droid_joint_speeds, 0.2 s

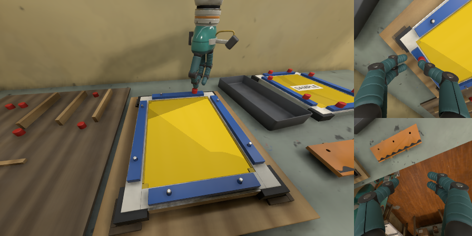R joints 87 108 -82 119 -77 79 -61, 333 -428 203, 0 0 -100, 1 -100 0, 60, tips 0 -39 145, 12 38 146, -12 38 146. L joints 85 18 -65 51 76 -88 28, 564 21 81, 0 0 -100, -94 34 0, 22, tips 0 19 144, 12 -20 146, -12 -20 146. Torso joints 484. Base. Head 12 41. Camera 189 17 248, 74 15 -66, 20 -98 0

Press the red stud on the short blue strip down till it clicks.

[0.01, -0.01, 0.01, -0.01, 0.00, 0.01, 0.00, 0.53, 0.000, 0.000, 0.000, 0.000, 0.000, 0.000, 0.000, 0.000, 0.000, -0.04, 0.00, -0.01, -0.02, -0.02, 0.04, -0.02, 0.80, 0.000, 0.005, 0.004, 0.000, 0.000, 0.000, 0.000, 0.000, 0.000, -0.002, 0.000, 0.000, 0.00, 0.00, 0.00]
